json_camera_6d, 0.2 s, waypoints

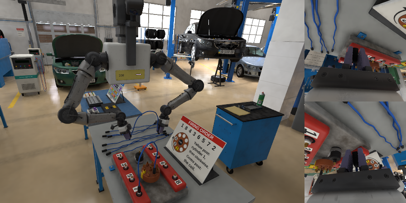R -177 259 1192, 32 90 31, 12 -36 92, 17. L 58 233 1286, -28 96 9, 73 27 -63, 17. Base. Camera 849, 4 -93 -37
{"right": {"position": [-0.177, 0.259, 1.192], "rotation": [-0.939, 0.259, 0.227, 0.124, -0.361, 0.924], "gripper": 0.017}, "left": {"position": [0.058, 0.233, 1.286], "rotation": [0.628, 0.109, 0.771, 0.726, 0.275, -0.630], "gripper": 0.017}, "base": [0.000, 0.000, 0.000]}

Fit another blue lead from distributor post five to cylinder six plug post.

{"right": {"position": [-0.101, 0.272, 1.102], "rotation": [-0.835, 0.320, 0.447, 0.342, -0.334, 0.878], "gripper": 0.001}, "left": {"position": [0.070, 0.260, 1.174], "rotation": [0.474, 0.210, 0.855, 0.825, 0.234, -0.515], "gripper": 0.000}, "base": [0.000, 0.000, -0.001]}
